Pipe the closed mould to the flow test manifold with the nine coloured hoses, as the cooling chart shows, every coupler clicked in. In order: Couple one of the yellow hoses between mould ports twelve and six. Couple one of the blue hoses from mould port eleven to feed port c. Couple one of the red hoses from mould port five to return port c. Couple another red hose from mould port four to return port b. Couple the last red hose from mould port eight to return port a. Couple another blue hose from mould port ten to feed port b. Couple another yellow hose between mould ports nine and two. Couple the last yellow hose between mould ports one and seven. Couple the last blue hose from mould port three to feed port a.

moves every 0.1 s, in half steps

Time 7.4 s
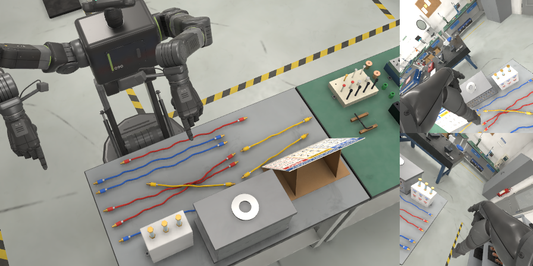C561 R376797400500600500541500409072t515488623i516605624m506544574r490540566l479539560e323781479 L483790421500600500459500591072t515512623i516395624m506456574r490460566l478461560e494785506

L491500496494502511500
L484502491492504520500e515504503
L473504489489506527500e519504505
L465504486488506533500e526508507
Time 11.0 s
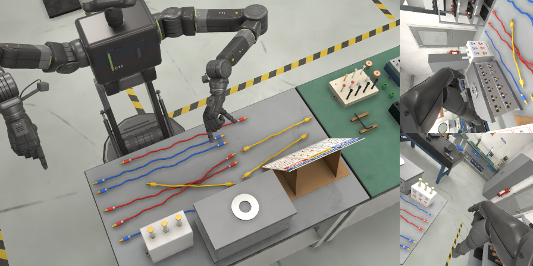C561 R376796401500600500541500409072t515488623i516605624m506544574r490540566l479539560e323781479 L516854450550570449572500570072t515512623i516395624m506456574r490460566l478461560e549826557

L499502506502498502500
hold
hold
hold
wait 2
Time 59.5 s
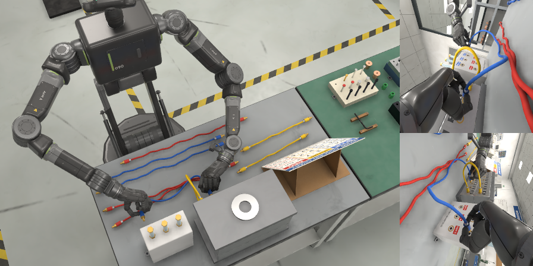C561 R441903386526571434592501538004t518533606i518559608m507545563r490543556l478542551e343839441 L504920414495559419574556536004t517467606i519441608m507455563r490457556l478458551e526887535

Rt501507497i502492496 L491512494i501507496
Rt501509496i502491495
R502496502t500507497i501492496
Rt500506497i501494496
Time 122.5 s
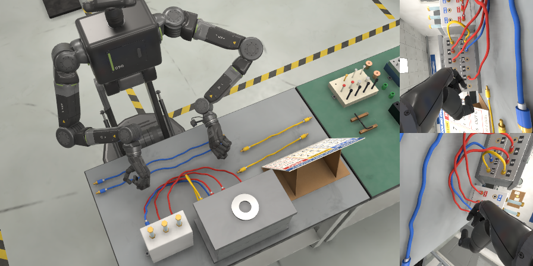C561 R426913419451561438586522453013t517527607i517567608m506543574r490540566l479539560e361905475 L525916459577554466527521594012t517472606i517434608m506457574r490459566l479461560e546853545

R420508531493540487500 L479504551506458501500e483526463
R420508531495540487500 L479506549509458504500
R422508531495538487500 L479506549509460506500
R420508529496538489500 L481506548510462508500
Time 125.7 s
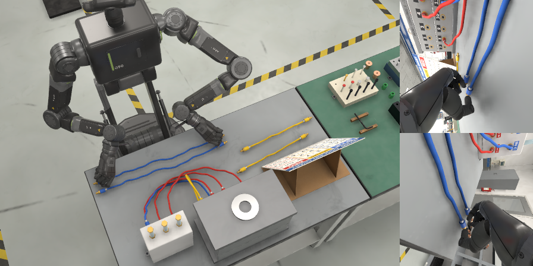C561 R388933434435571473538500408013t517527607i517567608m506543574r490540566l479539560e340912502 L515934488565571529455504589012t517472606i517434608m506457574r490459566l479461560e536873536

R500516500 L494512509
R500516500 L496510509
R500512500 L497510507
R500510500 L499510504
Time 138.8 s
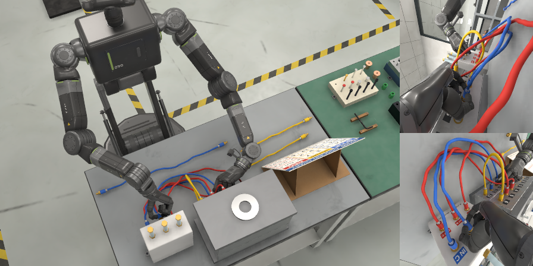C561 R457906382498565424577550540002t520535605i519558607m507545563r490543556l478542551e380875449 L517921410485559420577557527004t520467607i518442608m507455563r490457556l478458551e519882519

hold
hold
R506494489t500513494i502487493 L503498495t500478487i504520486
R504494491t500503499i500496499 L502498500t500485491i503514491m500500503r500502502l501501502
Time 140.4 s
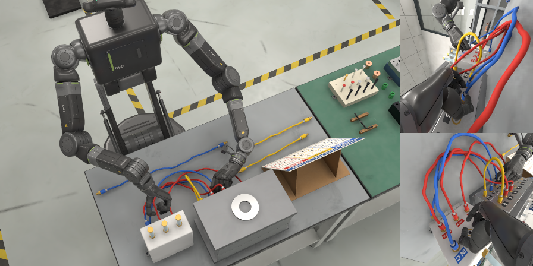C561 R455905385497561421578550536007t518531606i518563608m507543570r490541562l479539556e375879450 L515922413493558419574557534009t517470607i518435607m507457574r490460566l479461560e522888531

Rl500500502
Rr500500502 Li500501500
Rr500500502 Lt500497499i500502500
Rl501500501 Lt500495499i500505500
Rr500499501
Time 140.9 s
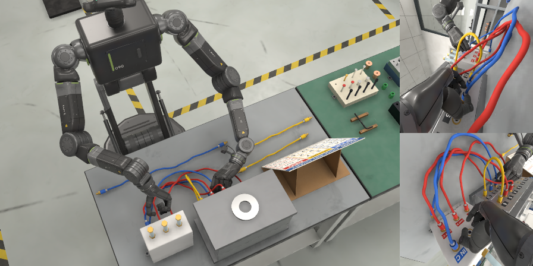C561 R456905385497561421578550536008t518530606i518563608m507543574r490541565l478539558e375879450 L515922413493558419574557534006t517468606i518438608m507457574r490460566l479461560e522888531

Rm500500501r500499501 Li500505500
Rl500500501 L500498500i500505500
L502496498t500499500
L503496493t500498500i500505500
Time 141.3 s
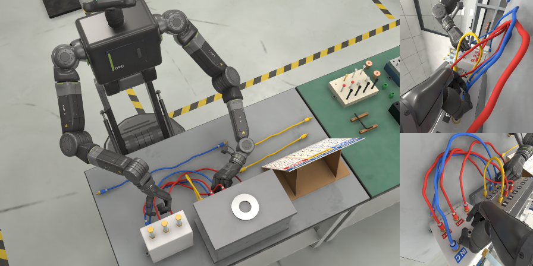C561 R456905385497561421578550536008t518530606i518563608m507543574r490540566l479539560e375879450 L516922413493558419574557534000t517465606i519444608m507457574r490460566l479461560e522888531

L506496489t500497500i500505500
L511496484i501505500
L514494477t500500501
L517494472t500498499i501503499r500500499l500500499
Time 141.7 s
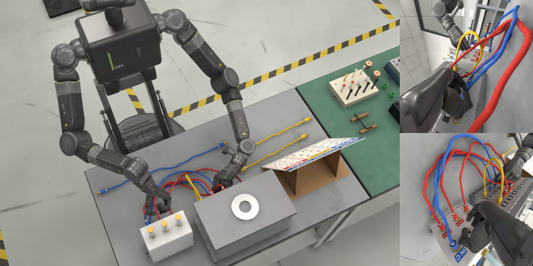C561 R455905386497561421579550536008t518530606i518563608m507543574r490540566l478539560e376879450 L516922412492558419575558533000t519464606i519447607m507457574r490460566l479461560e521887528

L517496472t500494497i501506497m500500497r500500497l500500498
L512502477t500490496i501509495l501500497
L512500479m500500497r500500497
L511496482m500500497r500500497l501499497
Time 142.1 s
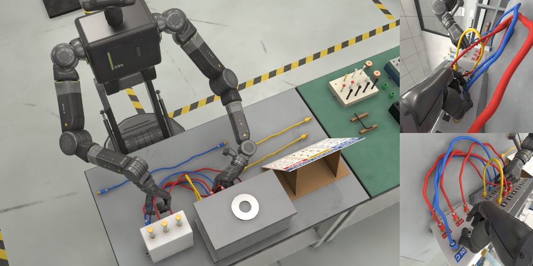C561 R455904386498561421579550536008t518530606i518563608m507543574r490540566l478539560e376879450 L517922410492558419574558533000t520463603i521447606m507457571r490460563l479461557e520886525

L506496491m500500497r500500497
L500496500m500500497r500500497l500500498
L495498507m500500497r500500497l500500498
L492498510m500500497l500500498
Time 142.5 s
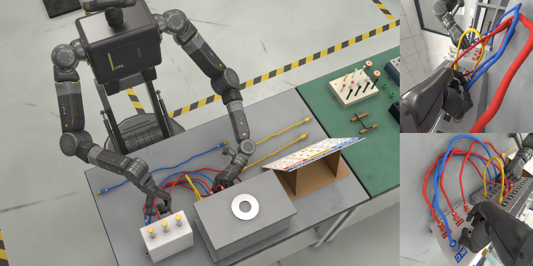C561 R456905385497561421578550536008t518530606i518563608m507543574r490540566l478539560e376879450 L517922411493558419574558534000t519463605i522447607m507457568r490460560l479461554e521887528

L492498510m500500497r500499497l500499498
Lm500500497l500499498
Lt500490495m500499498
Li500510494m500499498r500499499l500499499
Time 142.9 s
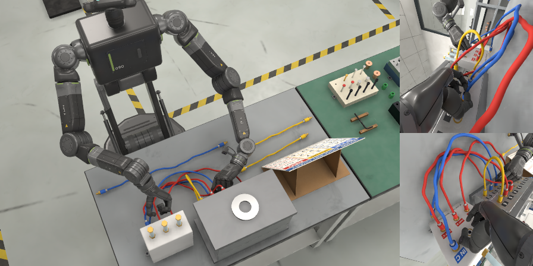C561 R456905385497561421578550536008t518530606i518563608m507543574r490540566l478539560e375879450 L517921412493558419574558534000t519463606i522447608m507456564r490459557l479460552e522887530

Lm500499499l500499499
Rt499497500i499503500 L496498503t500491495i500508494m500499500l500499500
R500496498 L498498500t500498498i501500497m500500502r499500503l501501502
L498496500t499506501i499490499m500501506r499499506l501502505
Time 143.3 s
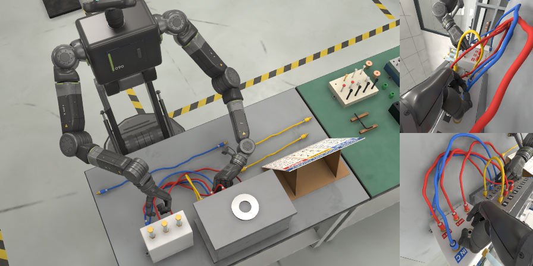C561 R456905385497561421578550536011t517528606i517565608m507543574r490540566l478539560e375879450 L516922412493558419574557534000t518463606i519446608m507455563r490459557l478459552e522887529

R500496502 L498494502t499509501i498488500m500501510r500501507l501502507
R501488514500504498500 L498490513t499510501i498488500r500500504
R503476528497508494500 L500484524t500506500i499491500m499500506r500500502
R506472542496518491500 L503474536t500502500r500500502l500500502
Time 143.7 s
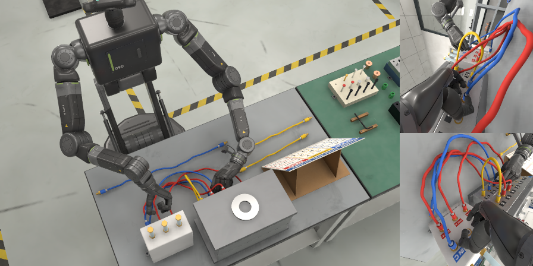C561 R456903387496561421580549534012t517527606i517566608m507543574r490540566l478539560e375879450 L516921414493558419575557534013t517473607i517433607m507456573r490459564l479461558e524887532

R508478553493526487500 L506464544t500499500
R507490560491534483500 L508460551t500499500
R505504560491536483500 L507454558i499500501r500501501
R503514558493536483500 L506450562i499501501
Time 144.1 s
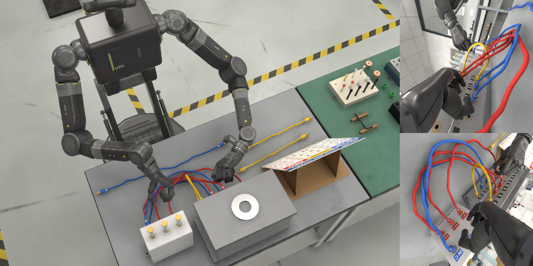C561 R457901398486558419590542514012t517527606i517566608m507543574r490540566l478539560e375886455 L518913423493558419574557535014t517472607i517431607m506457575r490459565l479461560e531885544

R500520557493536483500 L506444562i500502501
R498526555490536481500 L503440550i500503500
R500526555490534481500 L496432533
R500526553491534483500 L486444503
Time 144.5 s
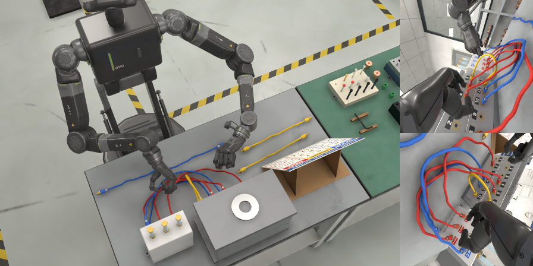C561 R457906409473556421595530489012t517527606i517566608m507543574r490540566l478539560e377895463 L519902433493558419574557535013t517472607i517433608m506457574r490460566l479461560e538879555

R500526553491536483500 L478468471
R498528553491536483500 L478504457
R498526553491536483500 L484530466
R500524555491534483500 L491546485
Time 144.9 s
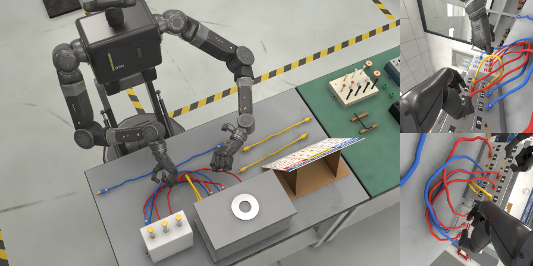C561 R457911419461555426592518465012t517527606i517566608m507543574r490540566l478539560e380902473 L515901427493558419574557534012t517472607i517433608m506457574r490460566l479461560e537879549

R500524555491534483500 L495548497
R500526555491534483500 L496544501
R499526549493534483500 L498536500
R497526539493528487500 L498530500
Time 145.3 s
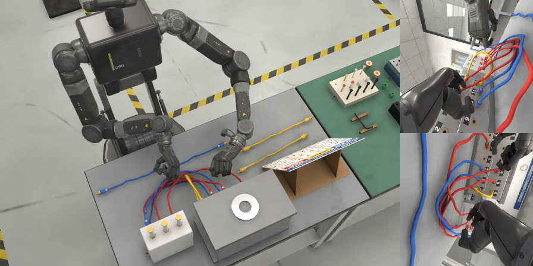C561 R457917430451557434582504443012t517527606i517566608m507543574r490540566l478539560e385907483 L515910427492558419574558534012t517472607i517433608m506457574r490460566l479461560e533884548

R497526527494518491500 L498526500
R497520517497510496500 L496518501
hold
R498500502
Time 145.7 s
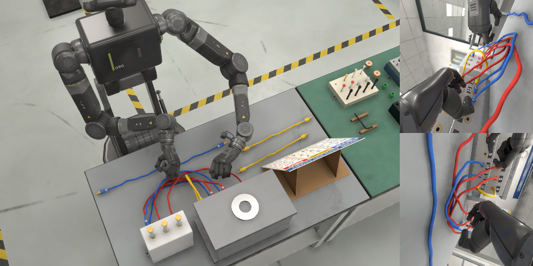C561 R456921434448557437577500436012t517527606i517566608m507543574r490540566l478539560e387909488 L515914426493558419574558534012t517472607i517433608m506457574r490460566l479461560e531886547

hold
hold
R489506484496492501500
R478516468494484503500
R470524457493480505500 L498498500
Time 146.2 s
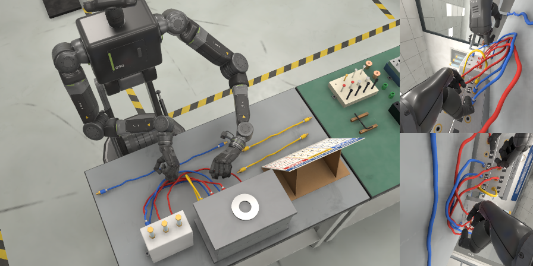C561 R455922431450555433580500440012t517527606i517566608m507543574r490540566l478539560e383909486 L515914427493558419574558534012t517472607i517433608m506457574r490460566l479461560e531886547

R472526458493480503500
R478530471494482503500
R487534484496486503500
R495530495
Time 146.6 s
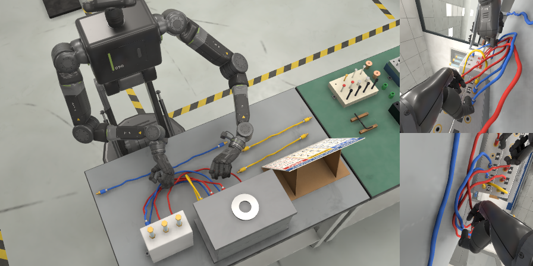C561 R451928425457551426587500450012t517527606i517566608m507543574r490540566l478539560e374909483 L515914426493558419574557534012t517472607i517433608m506457574r490460566l479461560e531886547

R496524499
R498512500
hold
hold
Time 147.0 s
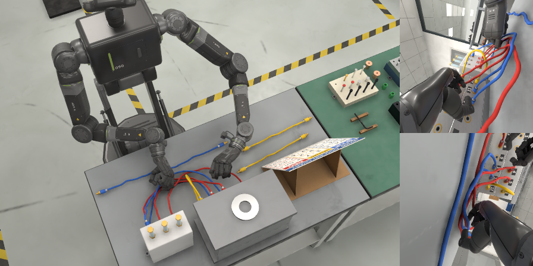C561 R451932424458551425587500451012t517527606i517566608m507543574r490540566l478539560e373910484 L515914426493558419574557534012t517472607i517433608m506457574r490460566l479461560e531886547

hold
Rt501505500i501495500
hold
Rt500504500
Rt500502500i501495500
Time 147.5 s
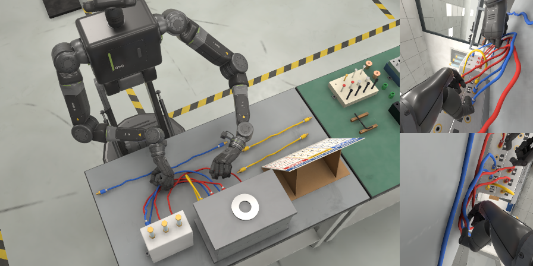C561 R451932424458551425587500451006t518532606i518562608m507543574r490540566l478539560e373910483 L515914426493558419574557534012t517472607i517433608m506457574r490460566l479461560e531886547

Ri500495500
Rt500502500i500495500
Rt500503500i500495499
Rt500503500i501495499
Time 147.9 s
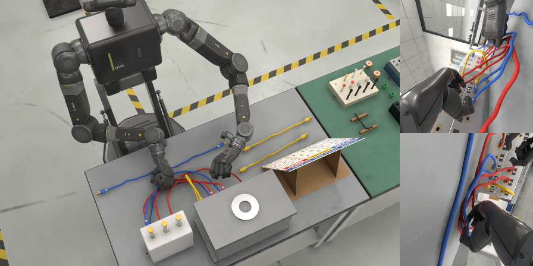C561 R451932424458551425587500451001t518534606i518557608m507543574r490540566l478539560e373910483 L515914426493558419574557534012t517472607i517433608m506457574r490460566l479461560e531886547

Rt500503500i501495499
Rt500503500i501495500
Rt500503500i501495499
Rt500504500i500497499
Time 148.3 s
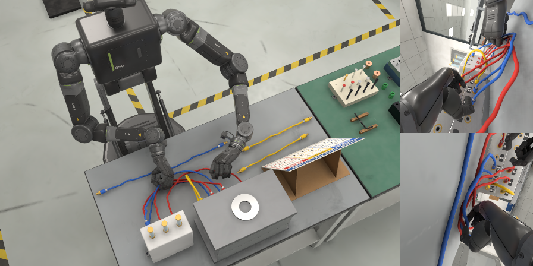C561 R451932424458551425587500451000t518535607i519554609m507543574r490540566l478539560e373910483 L515914426493558419574557534012t517472607i517433608m506457574r490460566l479461560e531886547

Rt500502498i500497498
Rt500507496i501492495m500500497r500501498l501500498
Rt501510494i502489493r500500497
Rt501511494i502489493m500500497l501500497
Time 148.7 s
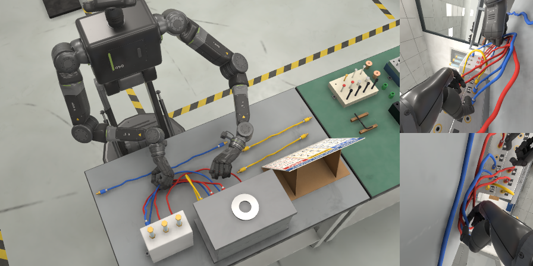C561 R451932424458551425587500451000t518536607i519553608m507543572r490540565l479539558e373910483 L515914426493558419574557534012t517472607i517433608m506457574r490460566l479461560e531886547

Rm500500497r500500497
Rm500500497r500500497l501500498
Rm500500497l500500498
Rm500500497r500500497l500500498
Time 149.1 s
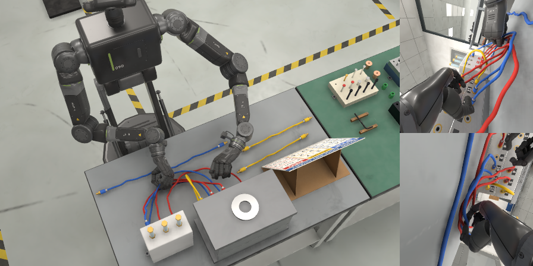C561 R451932424458551425587500451000t519537606i521552608m507543569r490540561l479539556e373910483 L515914426493558419574557534012t517472607i517433608m506457574r490460566l479461560e531886547

Rm500500497l500500498
Rm500500497r500501497l500501498
Rm500500497r500501497l500501498
Rl500501498
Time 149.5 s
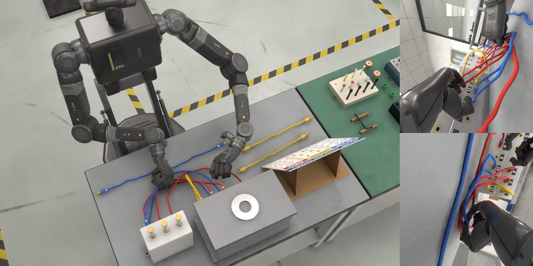C561 R451932424458551425587500451000t519537606i521553608m507543565r490541558l478540553e373910483 L515914426493558419574557534012t517472607i517433608m506457574r490460566l479461560e531886547

Rm500501498r500501498l500501498
hold
Rm500501499r500501499l500501499
R499498504m500501499r500502499
R508492521
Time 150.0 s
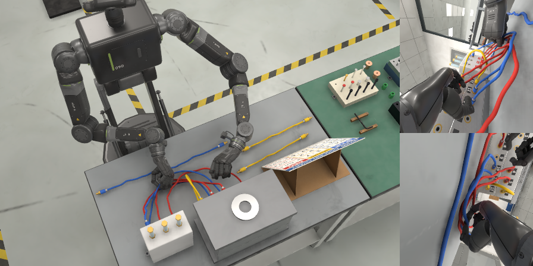C561 R451932424458551425587500451000t519537606i521553608m507545563r490542556l478542551e373910484 L515914426493558419574557534012t517472607i517433608m506457574r490460566l479461560e531886547

R518486543e518504509
R530478564
R536470573 L498496502
R537456580505506495500
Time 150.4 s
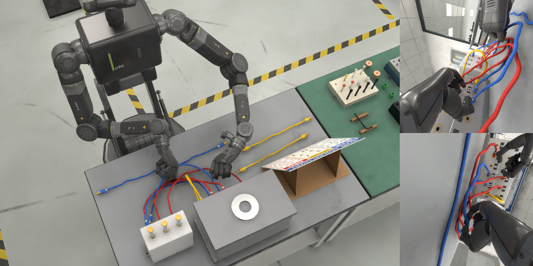C561 R457928435458551425587500451000t519537606i521552607m507545563r490543556l478542551e378911487 L515914426493558419574558534012t517472607i517433608m506457574r490460566l479461560e531886547

R533440579511512492500
R523424567514518489500e564484502
R512414551516522489500e561468466
R503414536516522489500e554458449
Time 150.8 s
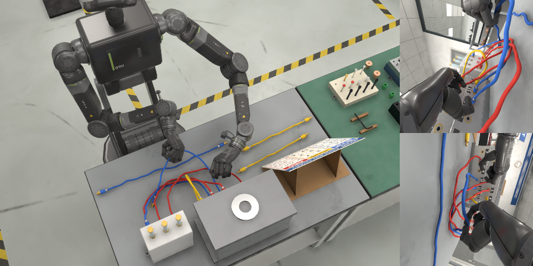C561 R462915449454560434581499442000t519537606i521552607m507545563r490543556l478542551e390908488 L515914427493558419574558534012t517472607i517433608m506457574r490460566l479461560e531886548

R499422529516518489500e550458454
R499432525514516489500e545464467
R498440521513514492500e543484504
R497452517e537500534
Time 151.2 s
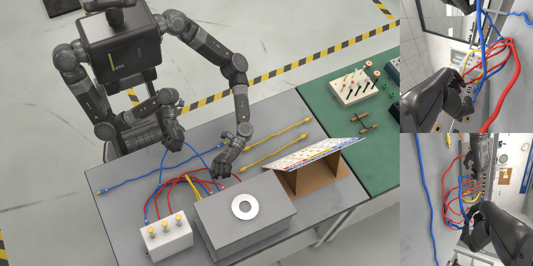C561 R462902455452570446574499433000t518537606i521552607m507545563r490543556l478542551e399902483 L515914426493558419574557534012t517472607i517433608m506457574r490460566l479461560e531886547

R496464513504504499500e528508544
R495478507
R496490503500502500500
hold
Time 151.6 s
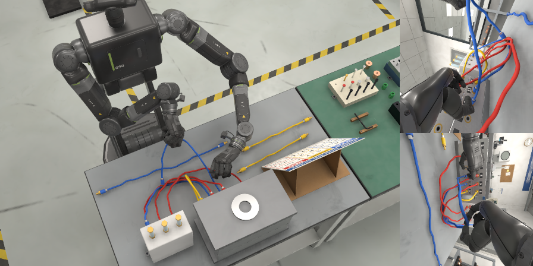C561 R462897457452571449573500432000t518537606i521552607m507545563r490543556l478542551e402903488 L515914427493558419574558534012t517472607i517433608m506457574r490460566l479461560e531886548

hold
hold
R496490501483502497500
R496482499468506494500
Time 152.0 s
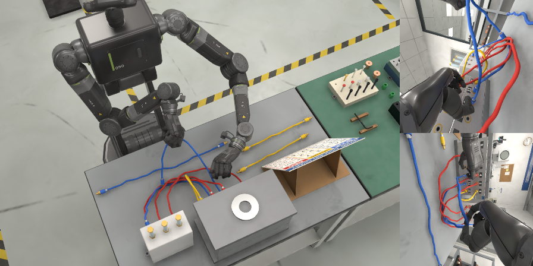C561 R462897456452569447572498431000t518537606i521552607m507545563r490543556l478542551e402903488 L515914427493558419574557534012t517472607i517433608m506457574r490460566l479461560e531886547

R493478497462508493500e487494474
R489478494462508493500
R484480489464510494500
R480484481469516498500
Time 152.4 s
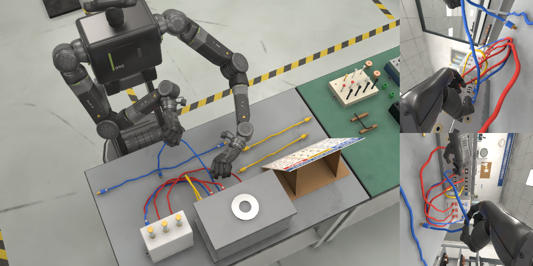C561 R460892454451556433568476431000t518537606i521552607m507545563r490543556l478542551e399902483 L515914427493558419574557534012t517472607i517433608m506457574r490460566l479461560e531886547

R472490469478526500500e496502503
R462496458484534501500e501508516
R457506455488538500500e500512522
R459518457492536501500e501510518
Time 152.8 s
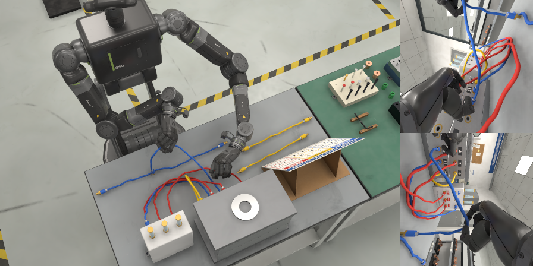C561 R453891447437548438552467421000t518537606i521552607m507545563r490543556l478542551e399903485 L515914427493558419574558534012t517472607i517433608m506457574r490460566l479461560e531886548

R462540462504526501500e494510513
R468562469520516500500e485510507
R476576480532508498500e482508503
R483584487538504497500e486506499
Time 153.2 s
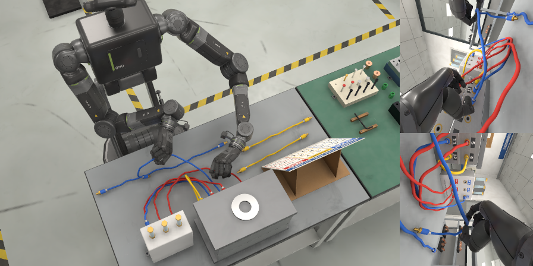C561 R447903441429553453541476412000t518537606i521552607m507545563r490543556l478542551e397905487 L515914427493558419574557534012t517472607i517433608m506457574r490460566l479461560e531886547

R488586492538502497500e486502492
R490586492538502495500e483500485
R491580494529500493500e478498482
R493574497519498490500e472500481
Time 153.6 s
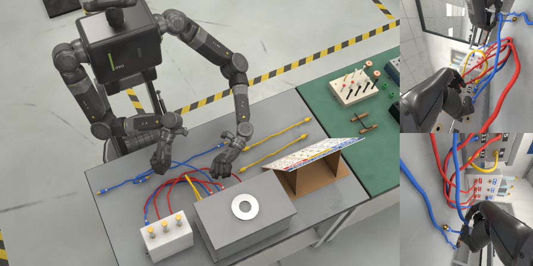C561 R445920440430564468539497408000t518537606i521552607m507545563r490543556l478542551e393905484 L515914427493558419574557534012t517472607i517433608m506457574r490460566l479461560e531886548

R494566499511496492500
R496554499506496491500
R496542501504496491500
R496532501
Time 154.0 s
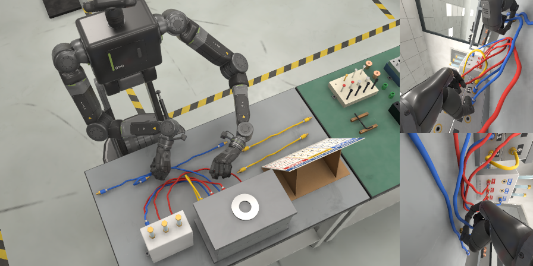C561 R445932439435570471541500409000t518537606i521552607m507545563r490543556l478542551e389907484 L515914427493558419574557534012t517472607i517433608m506457574r490460566l479461560e531886548

R496518501
hold
hold
hold
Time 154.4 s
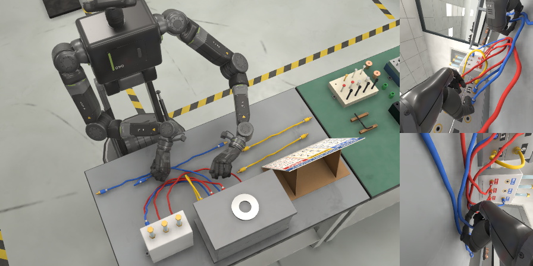C561 R445935439436570470542500409000t518537606i521552607m507545563r490543556l478542551e388908485 L515914427493558419574557534012t517472607i517433608m506457574r490460566l479461560e531886548

R498474502498496498500
R501448504495494497500
R505424505493492495500
R507410507491490496500
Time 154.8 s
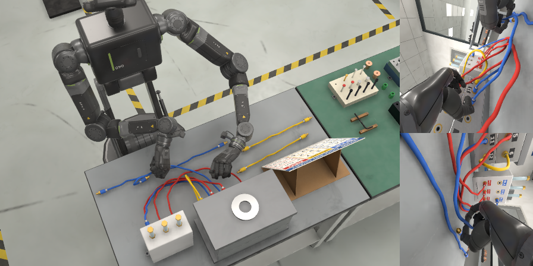C561 R445929440437571467544498410000t518537606i521552607m507545563r490543556l478542551e387907484 L515914427493558419574557534012t517472607i517433608m506457574r490460566l479461560e531886548

R510398510491490494500
R517394513489488494500
R534398520486484492500
R552410529486478492500e539474482
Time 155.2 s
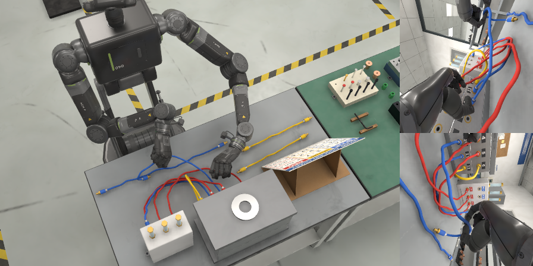C561 R450907442445571455552488416000t518537606i521552607m507545563r490543556l478542551e391904480 L515914427493558419574557534012t517472607i517433608m506457574r490460566l479461560e531886547

R570436538486478492500e547468481
R583466543488478492500e551462478
R587508543495484495500e552462482
R583542539500488498500e548462487
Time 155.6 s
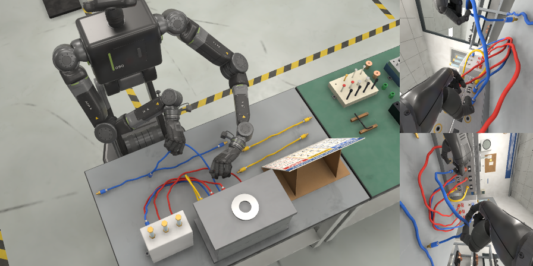C561 R466899449455569443563479425000t518537606i521552607m507545563r490543556l478542551e401897476 L515914427493558419574558534012t517472607i517433608m506457574r490460566l479461560e531886548

R569572532502492502500e541466490
R551586525505494503500e533472492
R528594511509496506500e518486499
R511592502512498508500e506504509
